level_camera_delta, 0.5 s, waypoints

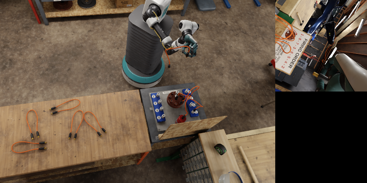R 424 1046 805, -47 18 -86, 87 -4 -49, 2, tips 18 36 105, 18 60 107, 6 45 63, -10 43 56, -22 42 51. Base. Camera 2387, 9 89 45, 100 -10 0

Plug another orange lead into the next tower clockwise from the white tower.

R526695493503500497498t503526484i508469469m500499500r500500500l501499501 B500500500
